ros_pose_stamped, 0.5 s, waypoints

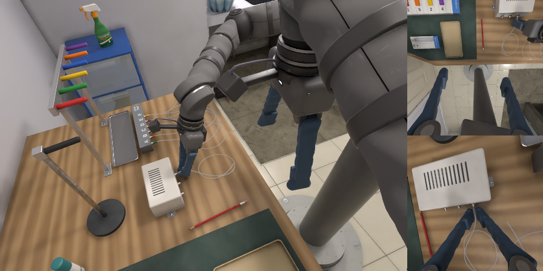R 588 60 25, 24 23 -94, 35 -93 -14, 5. L 369 192 279, 0 0 -100, 17 -99 0, 124. Camera 469 434 586, 8 -67 -74, -100 -1 -10
right_pose: {position: {x: 0.5878, y: 0.0595, z: 0.0252}, orientation: {x: -0.972, y: -0.166, z: -0.139, w: 0.094}}
right_gripper: {position: 0.0052}
left_pose: {position: {x: 0.3688, y: 0.1917, z: 0.2792}, orientation: {x: 0.996, y: 0.084, z: 0.000, w: 0.001}}
left_gripper: {position: 0.1240}

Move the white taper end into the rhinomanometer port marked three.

right_pose: {position: {x: 0.5999, y: 0.0627, z: 0.0262}, orientation: {x: -0.971, y: -0.167, z: -0.142, w: 0.094}}
right_gripper: {position: 0.0001}
left_pose: {position: {x: 0.3689, y: 0.1917, z: 0.2792}, orientation: {x: 0.996, y: 0.084, z: 0.000, w: 0.001}}
